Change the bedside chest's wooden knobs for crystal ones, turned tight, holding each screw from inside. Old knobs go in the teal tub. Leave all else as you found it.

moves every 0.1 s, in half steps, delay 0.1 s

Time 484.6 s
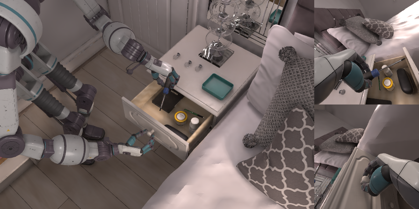C555 R478867456565500576574518436022t522537653i534580654m509577654e339794412 L505815499526596495408527527025t522467653i533423654m510420654e411797607

R472502465 L498502471499530494500
R475502471 L498502471500532491500
R477502474 L498504471500532491500e534474536
R481502478 L496510472499530494500
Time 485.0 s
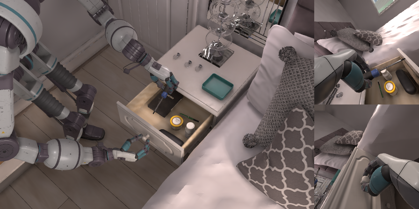C555 R472867450565500576575518436022t522537653i534580654m509577654e336791408 L504815491531594488420532550025t522467653i533423654m510420654e417793613

R486502483 L496516472498526497500
R489502488 L493524474498522497500
R490502490 L491530480498514497500
R493502492 L492532486
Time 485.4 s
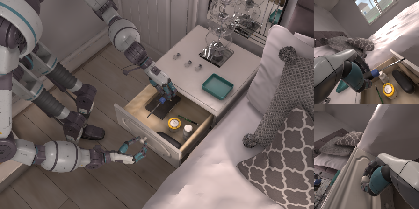C555 R470867447565500576575518436022t522537653i534580654m509577654e335790406 L503820486532594484428535560025t522467653i533423654m510420654e421791616

R495502496 L493518492
L498506497
hold
hold
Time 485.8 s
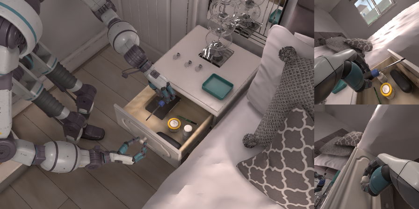C555 R470867447565500576575518436022t522537653i534580654m509577654e335790406 L502822485532593483428535560025t522467653i533423654m510420654e419791615

Rt503536486 L511516524503496505500
L523536545508492510500
L521564541507492512500e509492511
L510584522505496513500
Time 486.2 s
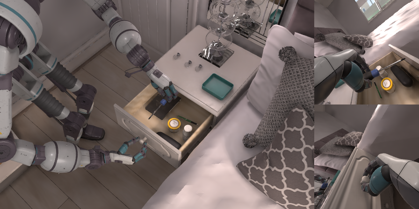C555 R470867447565500576575518436022t522537653i534580654m509577654e335790406 L505830492527596488424528558025t522467653i533423654m510420654e420790617

L502596508505498513500
L500598500504500511500
L498596497501502511500
L498590497499504510500e505506484
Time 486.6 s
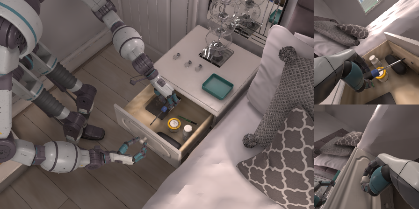C555 R470867447565500576575518436022t522537653i534580654m509577654e335790406 L505854492517598491422519559025t522467653i533423654m510420654e420792614

L499572494495502507500e507504487
L500554496496502505500e504504491
L499528498
L500508500498500501500
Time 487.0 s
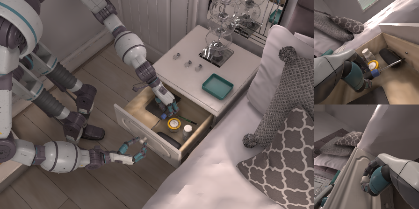C555 R470867447565500576575518436022t522537653i534580654m509577654e335790406 L505864491514598489422518560025t522467653i533423654m510420654e421793612

hold
hold
L499498498
L498498497
L497500495
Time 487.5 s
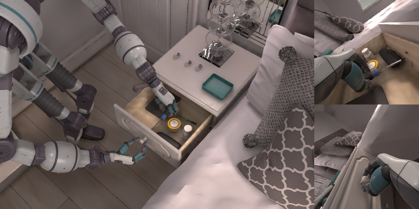C555 R470867447565500576575518436022t522537653i534580654m509577654e335790406 L505864491513598488422518559025t522467653i533423654m510420654e420793611

L495500496
L495500496
L497498495
L497498495
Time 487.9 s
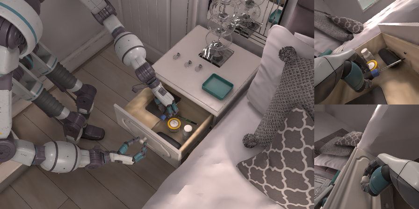C555 R470867447565500576575518436022t522537653i534580654m509577654e335790406 L504864490513598488422518559025t522467653i533423654m510420654e420794611

L494498494
L494500494
L497500495
L497500495
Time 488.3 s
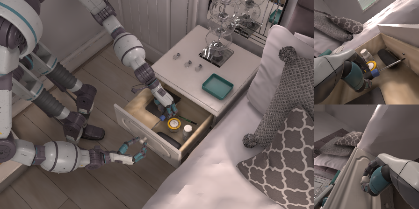C555 R470867447565500576575518436022t522537653i534580654m509577654e335790406 L503864489513598488422518559025t522467653i533423654m510420654e419794610

L495498496
L495498496
L497500495
L497500495
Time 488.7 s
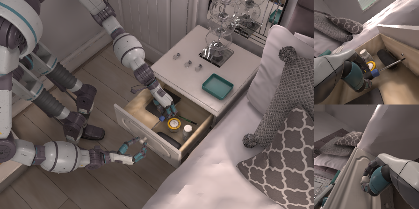C555 R470867447565500576575518436022t522537653i534580654m509577654e335790406 L503864488513598488422518559025t522467653i533423654m510420654e419795609

L495500496
R500500500 L500500500
hold
hold
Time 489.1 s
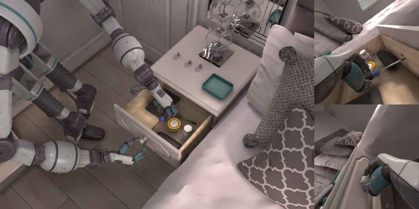C555 R471867447565500576575518436022t522537653i534580654m509577654e335790406 L503864488513598488422518559025t522467653i533423654m510420654e419795609

hold
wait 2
Rt502536486 L502498503
L507498508
L511492503
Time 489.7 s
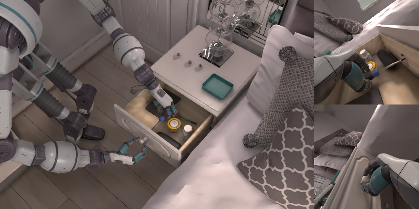C555 R471867447565500576575518436022t522537653i534580654m509577654e335790406 L503863489513598488422518559025t522467653i533423654m510420654e419794610

L511488496
L509488491
L505492493
L501496493
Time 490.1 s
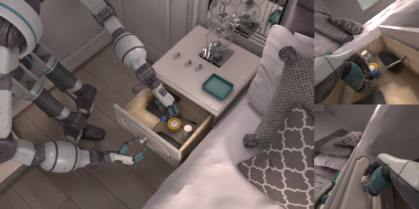C555 R471867447565500576575518436022t522537653i534580654m509577654e335790406 L505861487513598488422518559025t522467653i533423654m510420654e421794609

L497498495
L495500496
L496500497
hold
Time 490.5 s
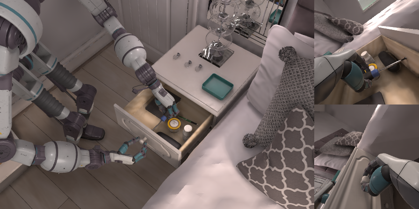C555 R471867447565500576575518436022t522537653i534580654m509577654e335790406 L505861487514598488421518559025t521467653i533423654m510420654e421794608

hold
L500500500
L501502502
L498502501
L496500497
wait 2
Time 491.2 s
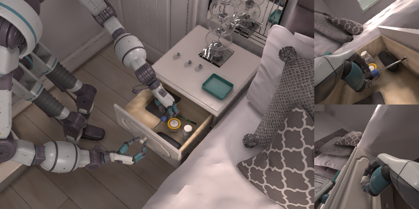C555 R471867447565500576575518436022t522537653i534580654m509577654e335790406 L505861487513598488422518559025t522467653i533423654m510420654e421795608

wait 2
L497500499498500497500
L495500498494500494500
L492500498493500492500
L494500497493500492500
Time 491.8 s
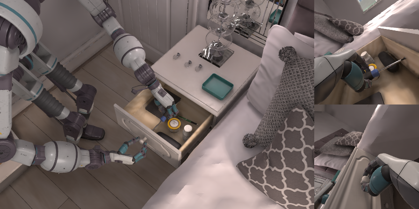C555 R471867447565500576575518436022t522537653i534580654m509577654e335790406 L504861487516598486422521559025t521467653i533423654m510420654e417795609

L495502498494502494500
L496500497
hold
Lt504461485i498517494m498516493
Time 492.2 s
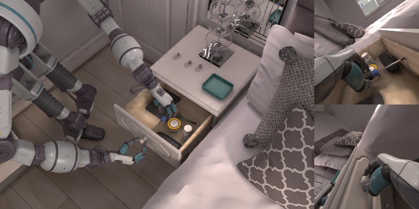C555 R471867447565500576575518436022t522537653i534580654m509577654e335790406 L504861487520597483423526559025t521467653i533423654m509420654e415796609

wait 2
R499500498471500464500
R499500498441500430500
R499500498428500416500
R500500500426500413500
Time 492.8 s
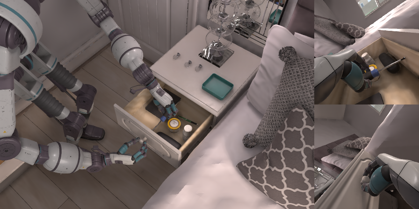C555 R471867447565501576571466439022t521537653i533580654m509577654e344797415 L504861487520597483423526559025t521467653i533423654m509420654e415796609

R498500501426500413500
R498500501433498421500
R498500501458498450500
hold
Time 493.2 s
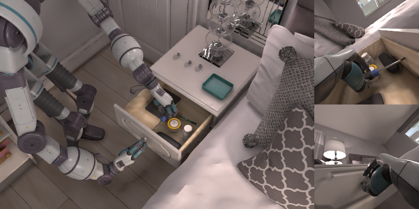C555 R471867447566501575540415466022t520537653i533580654m509578654e368801422 L504861487520597483423526559025t521467653i533423654m509420654e415796609

R497500502498498497500
hold
hold
R500500500500500500500
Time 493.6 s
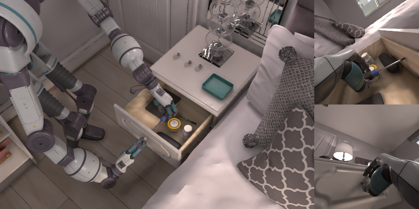C555 R471867447566500575536413468022t520537653i533579654m509578654e369801423 L504861487520597483423526559025t521467653i533423654m509420654e415796609

hold
Rt505535487i498481494
hold
hold
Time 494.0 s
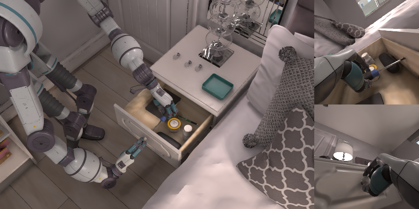C555 R471867447566500575536412468022t520537653i535579654m509578654e370801423 L504861487520597483423526559025t521467653i533423654m509420654e415796609

hold
hold
Rt506535487
Rt506534488i496483494
R498500501t503517496i498492498m499491497
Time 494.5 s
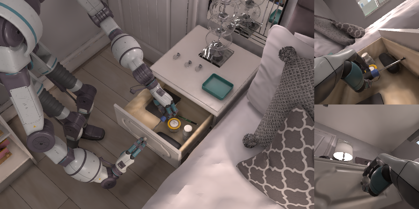C555 R471867447566500575536412468022t520537653i535579654m509578654e370801423 L504861487520597483423526559025t521467653i533423654m509420654e415796609

R497500502502498503500t499500500i501500500m500499500
Ri501500500m500501500
Rt500500499i500501500
R497502502514500517500t501500499m500500499
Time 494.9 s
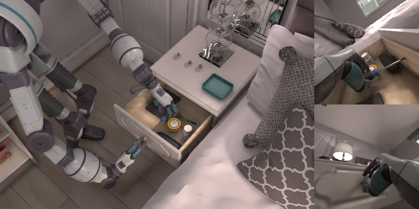C555 R471867447565500576539414467026t519534653i535581655m509580655e369801422 L504861487520597483423526559025t521467653i533423654m509420654e415796609

R498500501540500547500t501499500i500501500m500501500
R497500499556500567500t501495500i500505499m500505499
R497500499561500573500t501492500i499509499m500509499
R497500499563502572500t501491500i498512499m500511499
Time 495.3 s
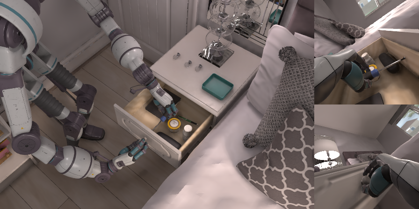C555 R471867447564500577567451444036t520530653i535586654m509586654e349799418 L504861487520597483423526559025t521467653i533423654m509420654e415796609

R499500498561502573500i499506501m500506501
R499498498562502575500i500501501
R497498499562502575500
R497500502561502573500t501500501i500499500m500499500
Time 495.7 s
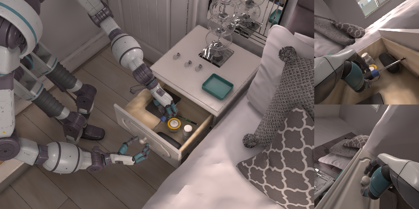C555 R471867447565499576575520437047t521524653i534592655m509592655e335790406 L504861487520597483423526559025t521467653i533423654m509420654e415796609

R498498501560500574500
R503502496544498555500
R506506490519498526500
R510510485
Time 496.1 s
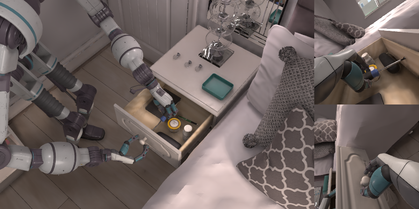C555 R471868447565499576558564451047t522525654i534591655m509591655e336782392 L504861487520597483423526559025t521467653i533423654m509420654e415796609

R510508485
R508510489
R501514497t501504499
R498516501 Lt503461485m500516494
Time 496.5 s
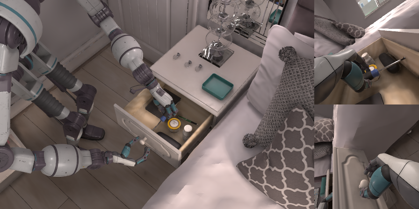C555 R472870445565500576558564450052t521519654i534591655m509591655e339782391 L504861487520597483423526559025t521467653i533423654m509420654e415796609

R499518498t500508499
R501514497t500510499
R503508496t501511499
Rt502512499
